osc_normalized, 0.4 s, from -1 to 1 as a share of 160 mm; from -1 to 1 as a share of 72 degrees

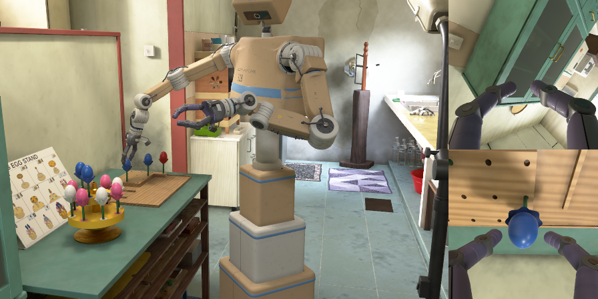R 475 -530 137, 26 -23 -94, 67 74 0, 50, tips 0 -34 146, 0 33 147. L 518 327 467, 99 4 -14, -10 85 -52, 16, tips 0 16 146, 0 -16 147. Base. Camera 998 1620 691, -43 -88 -23, -90 44 -1

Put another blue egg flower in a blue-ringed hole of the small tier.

[0.001, 0.000, -0.078, 0.000, 0.000, 0.000, 0.21, 0.000, 0.000, 0.000, 0.000, 0.000, 0.000, 0.000, 0.000, 0.000, 0.000, 0.000, 0.000, 0.75, 0.000, 0.000, 0.000, 0.000, 0.000, 0.000, 0.000, 0.000, 0.000]
